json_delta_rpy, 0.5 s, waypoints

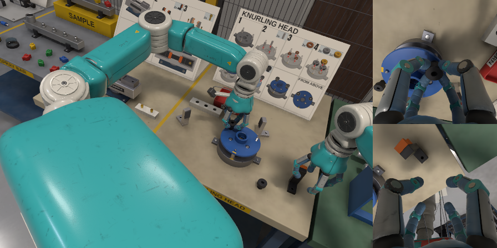R 461 -185 135, 0 -1 -100, -86 -52 1, 50, tips 0 -32 123, 32 0 123, 0 31 123, -32 0 123. L 476 93 89, 0 0 -100, 3 100 0, 21, tips 0 16 123, 18 0 123, 0 -18 123, -16 0 123. Base. Camera -79 -217 681, 52 47 -72, 76 -64 13

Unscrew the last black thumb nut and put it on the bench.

{"right": {"position": {"x": -0.1, "y": -0.2, "z": 0.0}, "thumb": {"thumb_x": 0.0, "thumb_y": -0.3, "thumb_z": -0.1}, "index": {"index_x": 0.1, "index_y": 0.0, "index_z": -0.1}, "middle": {"middle_x": 0.0, "middle_y": 0.9, "middle_z": -0.1}, "ring": {"ring_x": -0.7, "ring_y": 0.0, "ring_z": -0.1}}, "left": {"position": {"x": -0.6, "y": -1.8, "z": 0.4}, "rotation": {"roll": 0.4, "pitch": 0.0, "yaw": -44.1}, "grip": 0.26, "thumb": {"thumb_x": 0.0, "thumb_y": 7.6, "thumb_z": -0.2}, "index": {"index_x": 7.0, "index_y": 0.0, "index_z": -0.3}, "middle": {"middle_x": 0.0, "middle_y": -6.3, "middle_z": 0.3}, "ring": {"ring_x": -7.5, "ring_y": 0.0, "ring_z": -0.2}}, "base": {"forward": 0.3, "left": 0.0, "turn_left": 0.0}}
